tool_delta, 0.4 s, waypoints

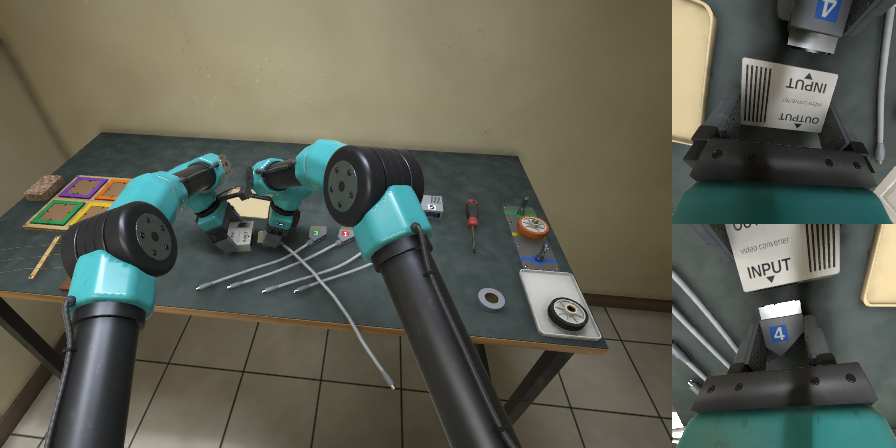R -170 678 705, -39 92 -2, -6 0 100, 46. L -275 685 713, 40 91 2, 6 0 -100, 90. Camera 1508, 0 67 74, 100 0 0

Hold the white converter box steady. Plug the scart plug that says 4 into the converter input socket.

R510497504500500500489 L500500500500500500489
